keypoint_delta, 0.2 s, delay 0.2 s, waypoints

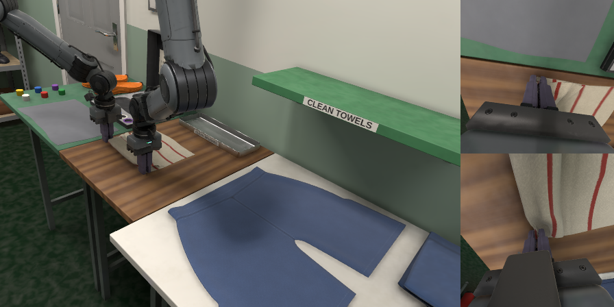R -204 592 892, 0 100 0, 71 0 71, 8. L -377 592 1069, 0 100 0, 71 0 71, 8. Base. Camera 1426, 6 49 87, 99 -12 0

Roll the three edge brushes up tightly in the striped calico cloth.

R503496500503500503497500497 L500496501498500499504500505 B500500500
